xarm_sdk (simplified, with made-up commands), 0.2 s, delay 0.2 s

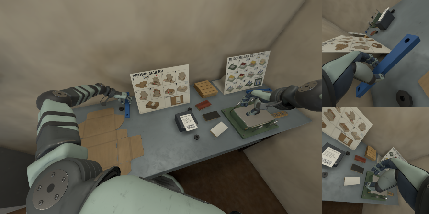R 474 -233 346, -1 0 -100, 98 18 -1, 33, tips 13 16 105, 20 62 105, 5 62 106, -8 34 55. L 534 409 82, 10 -16 -98, -45 87 -19, 25, tips 12 -20 104, 20 -58 105, 5 -58 105, -8 -35 47. Base. Head 17 53. Camera 127 24 695, 58 18 -80, 29 -96 0
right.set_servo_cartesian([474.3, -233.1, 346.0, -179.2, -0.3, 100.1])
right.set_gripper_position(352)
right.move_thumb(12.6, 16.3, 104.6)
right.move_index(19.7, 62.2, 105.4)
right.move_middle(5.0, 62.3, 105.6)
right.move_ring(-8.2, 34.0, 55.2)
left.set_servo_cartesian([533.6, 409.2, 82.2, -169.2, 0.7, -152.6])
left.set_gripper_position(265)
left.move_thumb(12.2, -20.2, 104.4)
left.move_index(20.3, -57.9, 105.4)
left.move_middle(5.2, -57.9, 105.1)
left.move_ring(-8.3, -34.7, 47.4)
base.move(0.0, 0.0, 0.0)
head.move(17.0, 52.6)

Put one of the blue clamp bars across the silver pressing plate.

right.set_servo_cartesian([474.1, -233.5, 346.0, -179.3, -0.3, 100.1])
right.set_gripper_position(356)
right.move_thumb(12.7, 15.5, 104.6)
right.move_index(19.7, 62.3, 105.4)
right.move_middle(5.0, 62.4, 105.6)
right.move_ring(-8.2, 34.0, 55.3)
left.set_servo_cartesian([475.9, 366.1, 121.7, -169.2, 0.2, -156.1])
left.set_gripper_position(112)
left.move_thumb(14.3, -40.7, 98.2)
left.move_index(19.1, -48.3, 103.0)
left.move_middle(4.9, -47.3, 101.0)
left.move_ring(-8.3, -35.7, 46.4)
